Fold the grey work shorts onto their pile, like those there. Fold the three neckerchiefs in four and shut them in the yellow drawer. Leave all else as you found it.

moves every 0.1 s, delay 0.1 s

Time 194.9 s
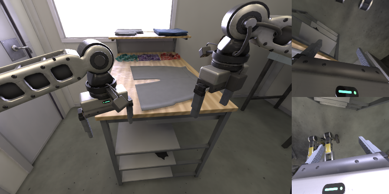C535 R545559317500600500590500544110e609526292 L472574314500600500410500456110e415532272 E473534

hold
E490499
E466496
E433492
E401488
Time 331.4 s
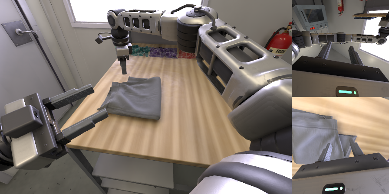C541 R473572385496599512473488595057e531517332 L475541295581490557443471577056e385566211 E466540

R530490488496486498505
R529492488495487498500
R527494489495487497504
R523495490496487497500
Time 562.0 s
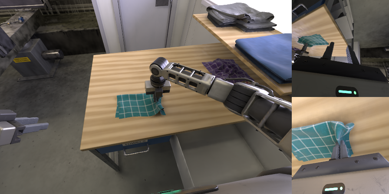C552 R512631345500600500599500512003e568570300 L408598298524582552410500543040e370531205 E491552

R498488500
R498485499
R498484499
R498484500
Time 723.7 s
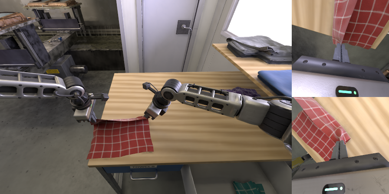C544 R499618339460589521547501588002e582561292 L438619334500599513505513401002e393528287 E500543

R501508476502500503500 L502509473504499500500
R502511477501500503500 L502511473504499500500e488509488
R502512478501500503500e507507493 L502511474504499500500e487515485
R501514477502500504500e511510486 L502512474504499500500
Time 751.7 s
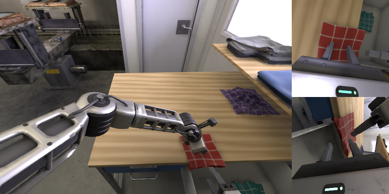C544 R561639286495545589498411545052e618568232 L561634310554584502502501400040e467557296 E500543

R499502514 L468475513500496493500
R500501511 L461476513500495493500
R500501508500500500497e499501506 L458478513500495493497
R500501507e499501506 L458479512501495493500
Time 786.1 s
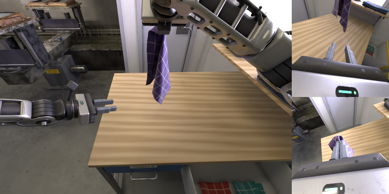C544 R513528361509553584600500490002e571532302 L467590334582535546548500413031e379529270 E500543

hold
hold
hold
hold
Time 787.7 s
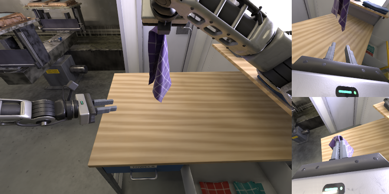C544 R513528361509553584600500490002e571532302 L467590334582535546548500413031e379529270 E500543

hold
hold
hold
hold
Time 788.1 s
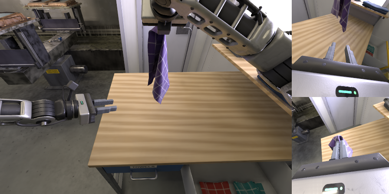C544 R513528361509553584600500490002e571532302 L467590334582535546548500413031e379529270 E500543

hold
hold
hold
hold
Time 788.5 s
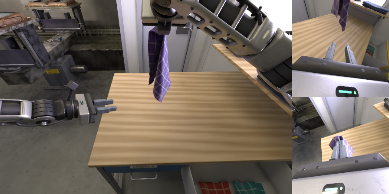C544 R513528361509553584600500490002e571532302 L467590334582535546548500413031e379529270 E500543

hold
hold
hold
hold
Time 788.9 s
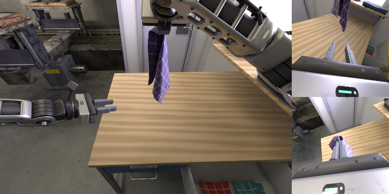C544 R513528361509553584600500490002e571532302 L467590334582535546548500413031e379529270 E500543

hold
L507495503501497498500
L513491506502494497496
L513492505502494498500
L509494504501496499500
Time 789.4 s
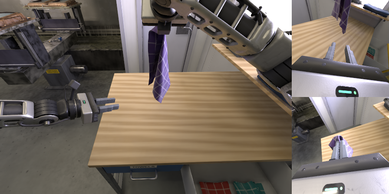C544 R513528361509553584600500490002e571532302 L470588335581532550552500415027e378534268 E500543

L510495502501498498500
L514494501e501531491
L509495504501497499500e503539488
L505494506502495499500
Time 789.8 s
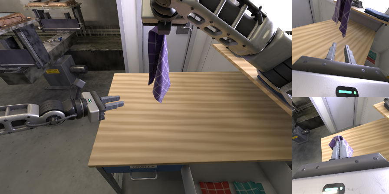C544 R513528361509553584600500490002e571532302 L475586336580530553555500417027e377546265 E500543

L504494507502495498500
L509493507502495498500
L518492513502492496500
L525492518503489495497
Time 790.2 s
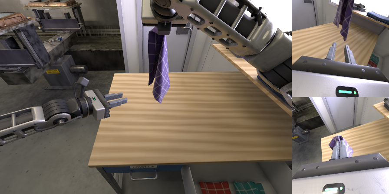C544 R513528361509553584600500490002e571532302 L478584338576527559561501421027e380560261 E500543

L527494523504488496500e548562500
L526496525503488497497e556557500
L526498527502489497500e562548501
L524499527502490498500e561537502
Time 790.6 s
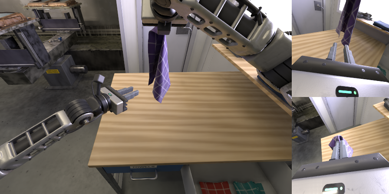C544 R513528361509553584600500490002e571532302 L489582347567521571573500431023e399584261 E500543

L519500522502492499500e552526501
L513500515502495499500e538516499
L506499508e520507499
Le506502500
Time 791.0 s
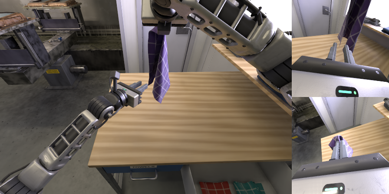C544 R513528361509553584600500490002e571532302 L497582356559517579580500440023e420596261 E500543

L500500500500500500500
hold
hold
L505500506e510501503
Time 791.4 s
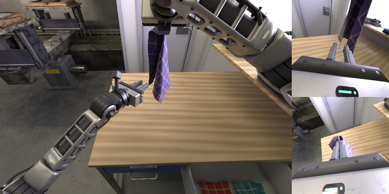C544 R513528361509553584600500490002e571532302 L498582357559517579580500440023e422597261 E500543

L510502512500500500497e518502506
L512503515e518500509
L511503515
L511503515
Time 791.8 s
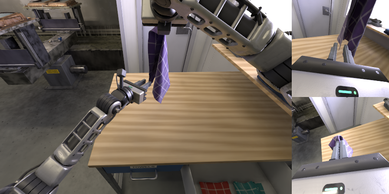C544 R513528361509553584600500490002e571532302 L502583362559517579580500440020e427597263 E500543

L510503514
L506502509
hold
hold
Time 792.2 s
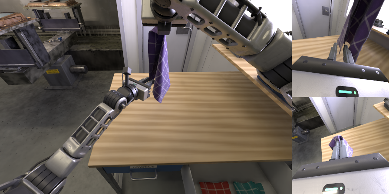C544 R513528361509553584600500490002e571532302 L505584367559517579580500440020e432596268 E500543

hold
L500500500500500500494
hold
L500500500500500500495
hold
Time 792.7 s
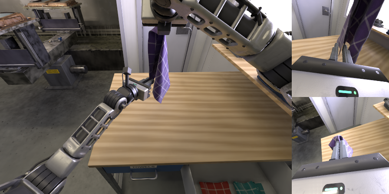C544 R513528361509553584600500490002e571532302 L505584367559517579580500440014e432596268 E500543

L500500500500500500493
hold
hold
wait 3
R500500499500499500500 L496498497500502500500
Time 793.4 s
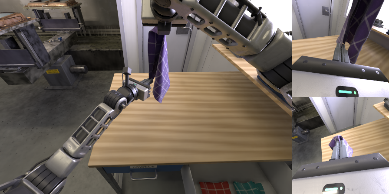C544 R513528361509553584600500490002e571532302 L505584367559517579580500440002e432596268 E500543

R500501498499498500500 L491496494499504501500
R499502496498496500500 L486494490499507501500
R498502494498494500500 L482492487499510501500
R498503492498493500500 L478491484499513502500
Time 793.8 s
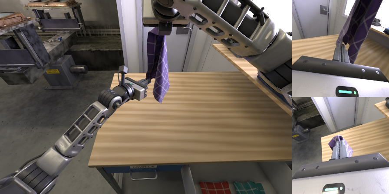C544 R513529360506554584600500493002e572533302 L502582364563518576577500436002e424594269 E500543

R499505491498493500500 L476490482498515502500
R499506490497492500500 L475490482498515502500
R499506489497492500500 L475490483498515502500
R499506489497492500500 L475491484498514503500
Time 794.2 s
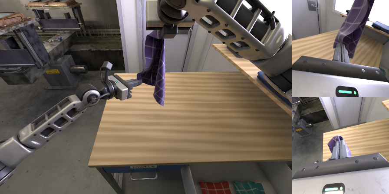C544 R512531356497557582600500504002e576535301 L492578357576522562563500422002e402580271 E500543

R499507489497492499500 L475491484497514504500
R498508488496491499500 L476491484497514505500
R497509487495491499500 L476492485498513506500
R496510486495491499500 L476493486498513507500
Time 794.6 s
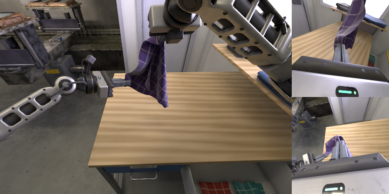C544 R511534351488561578599499516002e580537299 L481575351585528544546501411002e390569269 E500543

R496511486495491499500 L476494487497513507500
R497511485495491499500 L477493487497513507500
R497512485495491499500 L478494487497513507500
R496512484495491498500 L479494486497513507500
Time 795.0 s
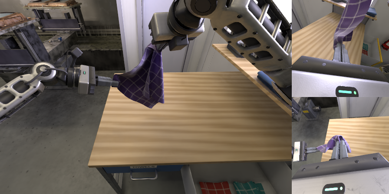C544 R510538345478566572596500529002e582540298 L470572345588538527529501404002e387564268 E500543

R495511484495491498500 L480495485497512508500
R495511484495490498500 L481495485498508510500
R495512483495489497500 L481496484498504513500
R494512482494489496500 L481497483499503515500
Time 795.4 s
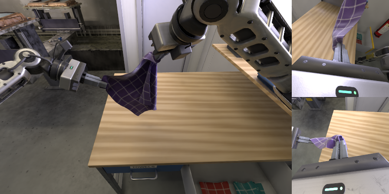C544 R508543338471572563591500542002e584543297 L462569339586550511513501401002e384559269 E500543

R493513481494489495500 L481497483499503515500
R493513481494489495500 L482497482498503514500
R493513480494489496500 L484497481498503514500
R493512480494489496500 L485497481499503514500
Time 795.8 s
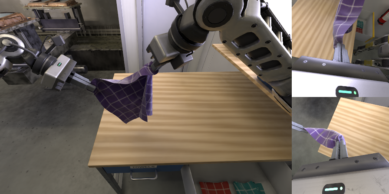C544 R505548330466579551582498556002e584544297 L454568331574567507508501400002e380552267 E500543

R493512480494489496500 L486496480499503514500
R493511480494490496500 L487497480498503515500
R494510480494490496500 L489497480498502515500
R494509480494490496500e496499502 L491497480498502514500
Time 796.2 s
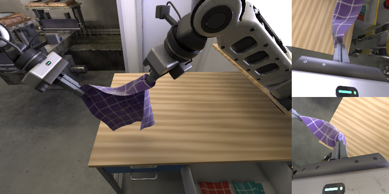C544 R502553322464585539573499569002e582546297 L447566323558581503504501400002e378547265 E500543

R495509480494491496500e496498502 L491497479497501514500
R495509480495492497500e499494501 L491498479496501514500
R495508480495492497500e501491501 L492498479496501514500
R496507481495493497500e498493502 L493497478497501514500
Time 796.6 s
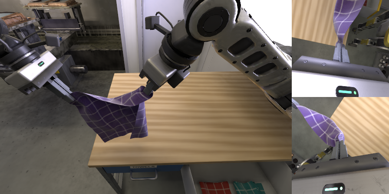C544 R500557313464590527563502578002e581545298 L443565314540592499503498400002e377543265 E500543

R496508480494493496500e495499502 L493497477497501514500e501492505
R496508480494492496500 L493497477496501514500e502488505
R496506480495492497500 L494497477496501514500e501487505
R497506481495493497500e497496502 L496498478497501513500e501487505
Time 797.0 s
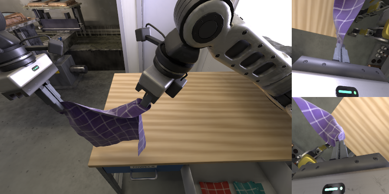C544 R498561305467593515554505584002e580544299 L440564305520598494502494400002e377540267 E500543

R497504484496494498500e500489502 L496498482498501511500e502487503
R498502488497495498500e500491501 L498498486498500508500e501488504
R499503492498496499500e497499501 L498500490498500506500e502493501
R499501496e498500500 L499500495
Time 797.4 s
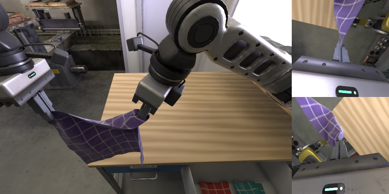C543 R496562298469595507546508588002e579541300 L438563297503600491503491400002e378534269 E500543

R500500499499500500500
R500500500
hold
hold
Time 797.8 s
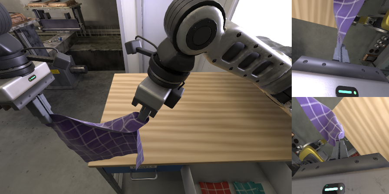C543 R496563297470595505545509589002e578541300 L438563295501599490503490401002e378533269 E500543

hold
hold
hold
hold
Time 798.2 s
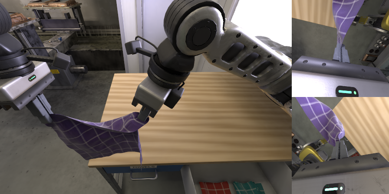C544 R496563297470595505545509589002e578541299 L438563295501600490503490401002e378533269 E500543

hold
hold
hold
hold
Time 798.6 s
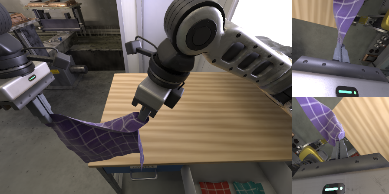C544 R496563297470595505545509589002e578541299 L438563295501600490503490401002e378533269 E500543

hold
hold
hold
hold
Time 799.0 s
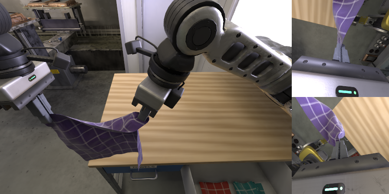C544 R496563297470595505545509589002e578541299 L438563295501600490503490401002e378533269 E500543

hold
hold
hold
hold
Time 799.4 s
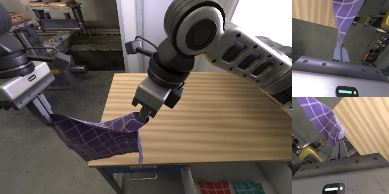C544 R496563297470595505545509589002e578541299 L438563295501600490503490401002e378533269 E500543

hold
hold
R502500500500498500500 L500500500499500500500
R504500500499495500500 L499500499498500500500
R506501499498492500500 L498500499498500500500e499497499
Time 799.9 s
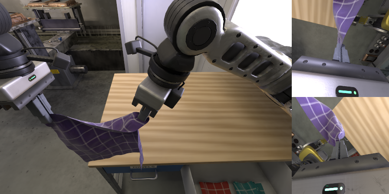C544 R496563297469595505544509589002e579541299 L438563295501599490503490401002e378533269 E500543

R507502499498491499500 L497500499497500500500e498495498
R508502499498490499500e503501498 L497499499497500500500e499494497
R509501500498490500500 L496500499497500500500e499496498
R508501500498492500500 L497500499497500500500e499497498
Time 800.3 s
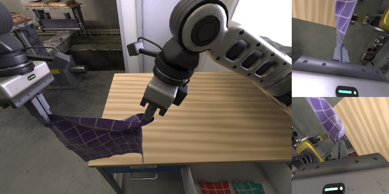C543 R499563297470595499533512594002e581542298 L437563295501599486503486401002e377531268 E500543

R506501500499494500500 L497500500e499496498
L497500500e499498498
Le499498498
hold
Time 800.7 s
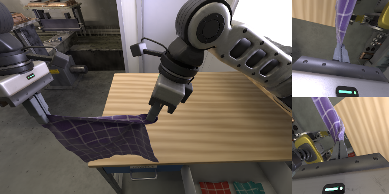C544 R501564297469595494524514596002e583543297 L436563295501599483503483401002e377530267 E500543

hold
hold
R502500500500499498500
hold
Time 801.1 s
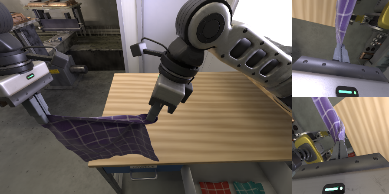C544 R501564297469595494524514596002e583543297 L436563295501599483503483401002e377530267 E500543

hold
R502501500500500499500
hold
hold
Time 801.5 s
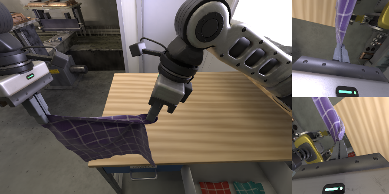C544 R501564297469595494524514596002e583543297 L436563295501599483503483401002e377530267 E500543

hold
hold
hold
hold
